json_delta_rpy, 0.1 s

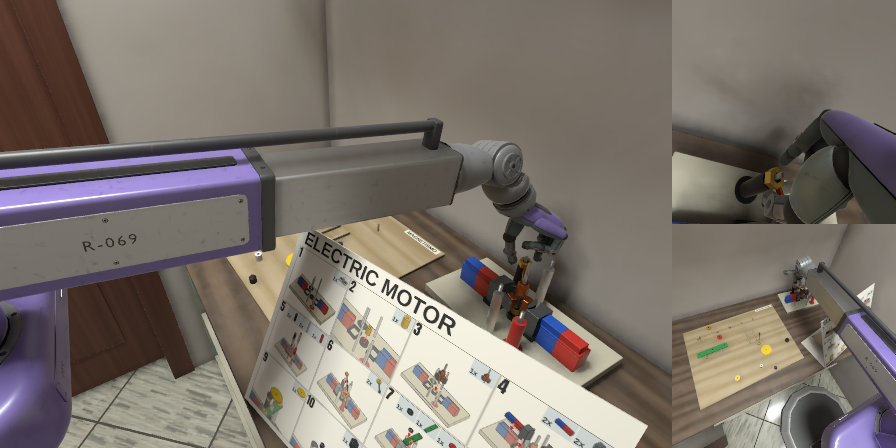R 866 -105 108, -3 -3 -100, 91 -41 -2, 15, tips 15 24 122, 15 71 123, 7 35 83, -8 30 74, -18 31 67. Base. Camera 282 -422 584, 41 72 -57, 86 -51 -3

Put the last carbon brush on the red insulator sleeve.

{"arm": {"position": {"x": -7.8, "y": 11.0, "z": 6.8}, "rotation": {"roll": 0.0, "pitch": 0.0, "yaw": -1.5}, "ring": {"ring_x": 0.0, "ring_y": 0.4, "ring_z": 1.5}}}
